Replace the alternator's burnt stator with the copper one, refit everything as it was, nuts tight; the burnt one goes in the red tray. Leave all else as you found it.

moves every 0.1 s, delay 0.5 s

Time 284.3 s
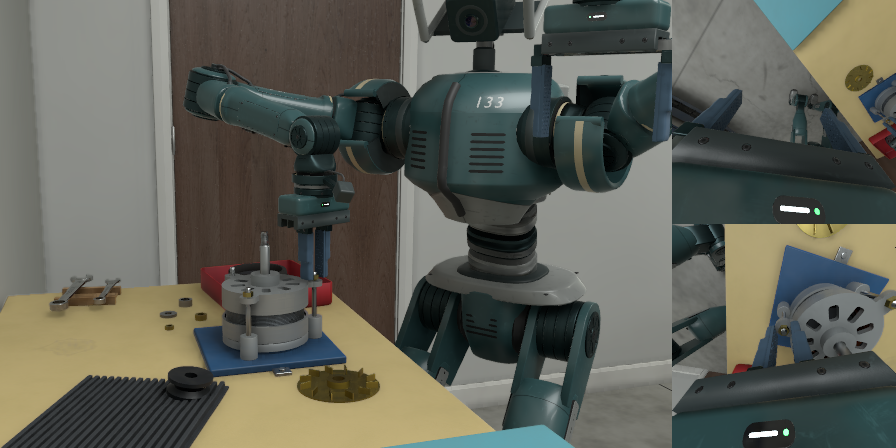C509 R493568532500600500445500417020e444497588 L568508441500600500422500562110e631473476

R500500500501446500500
R500500500500446501500
R500500500500446500500
R500500500500446500500e501501499
R500500500500449501500
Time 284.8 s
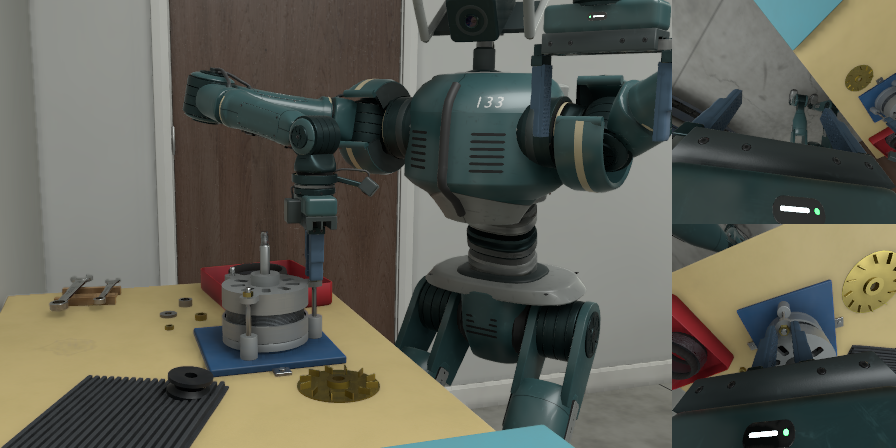C509 R493568532500600500541500409020e444498588 L568508441500600500422500562110e631473476

R500500500500468501500
R500500500500488500500
hold
hold
R500500500500500500480
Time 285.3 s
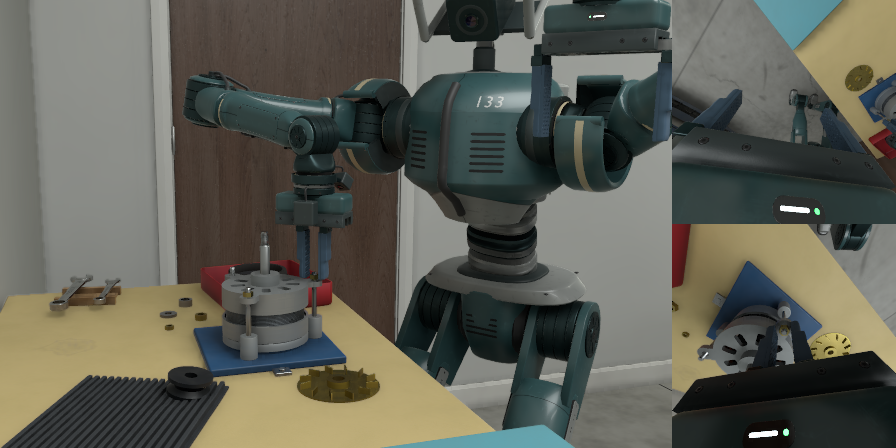C509 R493568532500600500600500494020e444499588 L568508441500600500422500562110e631473476

hold
hold
hold
R500500500500504500500
R500500500500523500500
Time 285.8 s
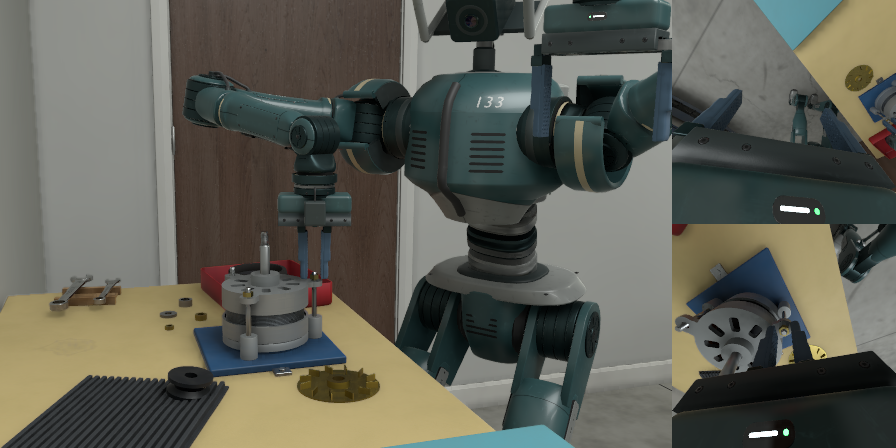C509 R493568532500600500600500505020e444499588 L568508441500600500422500562110e631473476

R500500500500543500500
R500500500500552500500e501496499
R500500500500553499500
R500500500500555499500
R500500500500555499500e501496500
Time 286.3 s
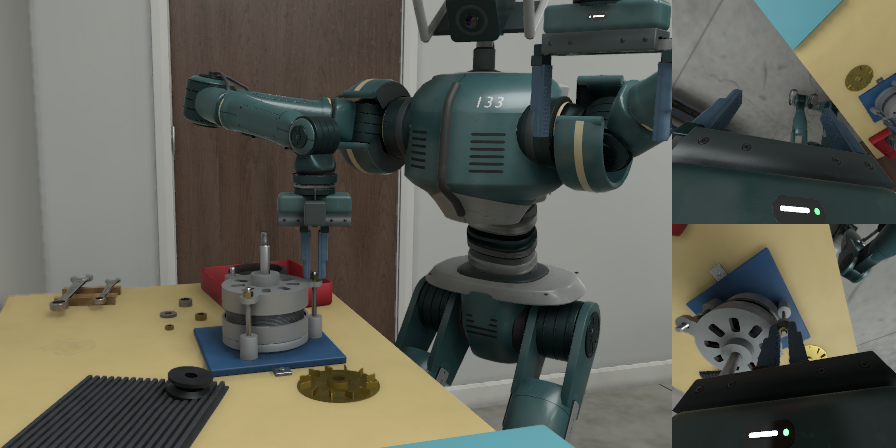C509 R493568532500600500600500499012e444499588 L568508441500600500422500562110e631473476

R500500500500554500500
R500500500500554500500
R500500500499555500500
R500500500499554500500e500496501
R500500500499554499500
